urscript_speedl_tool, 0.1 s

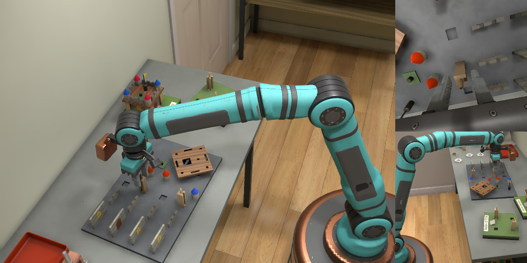R -230 1136 923, 0 100 0, -46 0 -89, 35. Camera 1214, -3 71 70, 100 4 0

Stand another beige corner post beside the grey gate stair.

speedl(in_tool([0.002, 0.001, 0.006, 0.00, 0.00, 0.00]), a=5)
rq_move(174)
